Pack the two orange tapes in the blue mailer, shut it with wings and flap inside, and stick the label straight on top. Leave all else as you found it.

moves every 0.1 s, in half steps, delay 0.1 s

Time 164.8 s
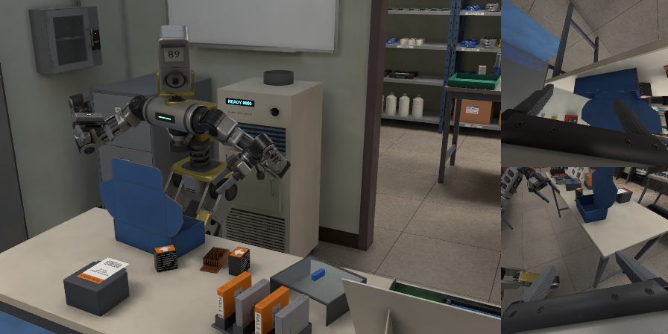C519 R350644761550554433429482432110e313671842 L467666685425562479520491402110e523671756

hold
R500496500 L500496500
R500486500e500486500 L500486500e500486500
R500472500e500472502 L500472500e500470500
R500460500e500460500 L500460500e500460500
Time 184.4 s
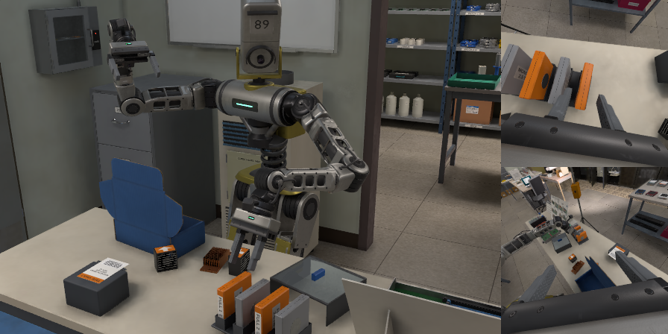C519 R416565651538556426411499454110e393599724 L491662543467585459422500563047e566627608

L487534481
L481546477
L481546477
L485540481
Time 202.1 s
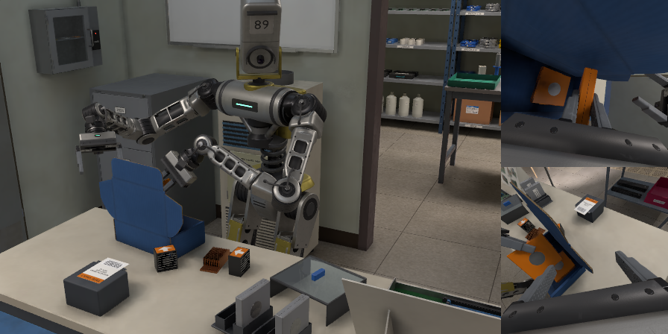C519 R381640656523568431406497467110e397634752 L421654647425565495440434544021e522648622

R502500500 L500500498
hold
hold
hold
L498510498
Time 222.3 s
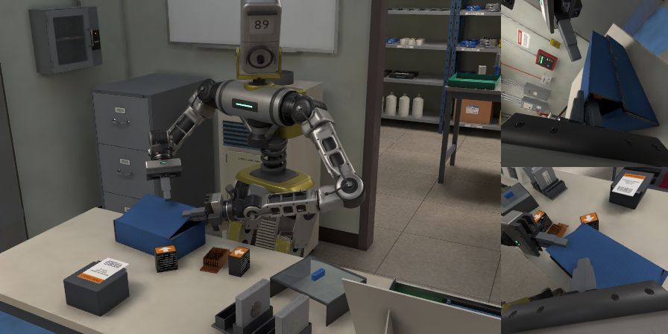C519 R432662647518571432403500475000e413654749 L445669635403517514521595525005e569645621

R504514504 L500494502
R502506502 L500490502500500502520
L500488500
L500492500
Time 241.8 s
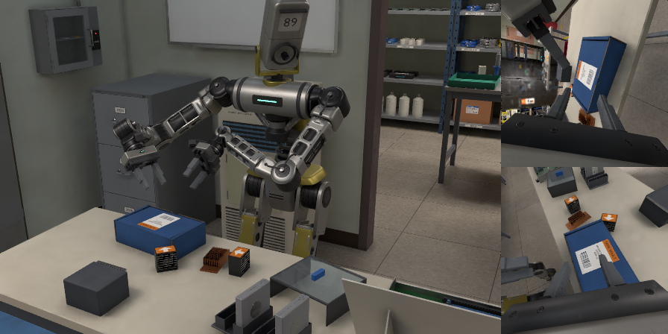C519 R421651657549571449428500430059e411639750 L446656673449550430529587541050e526649666

R477464513
R490484505
hold
hold
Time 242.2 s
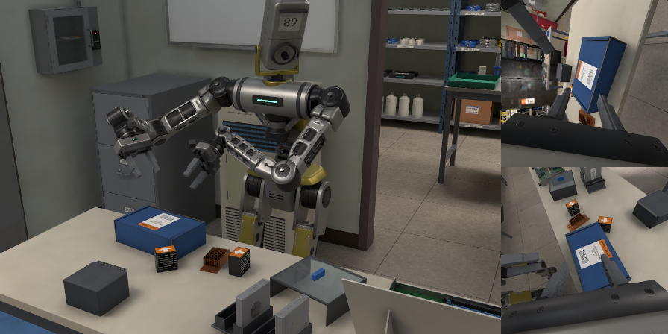C519 R417644659549571449428500430059e408635750 L446656673449550430529587541050e526649666

R500500500
hold
hold
hold
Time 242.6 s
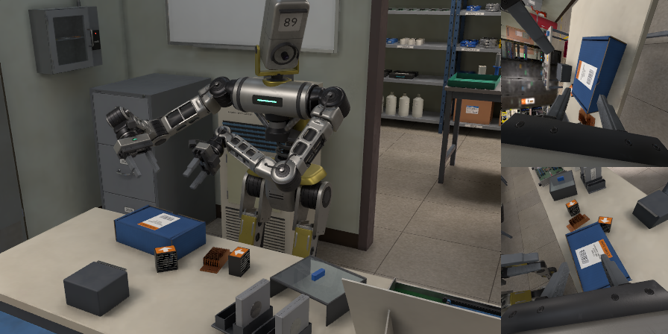C519 R417644659549571449428500430059e408635750 L446656673449550430529587541050e526649666

hold
hold
hold
hold
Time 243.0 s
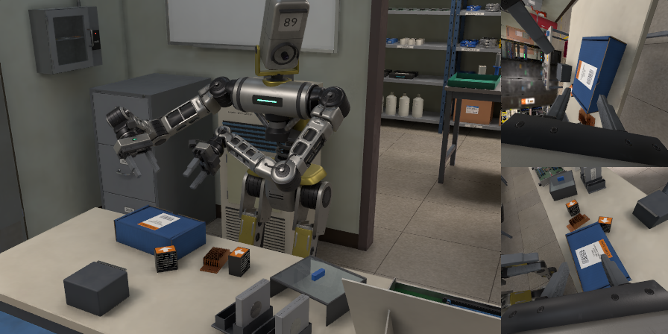C519 R417644659549571449428500430059e408635750 L446656673449550430529587541050e526649666

done
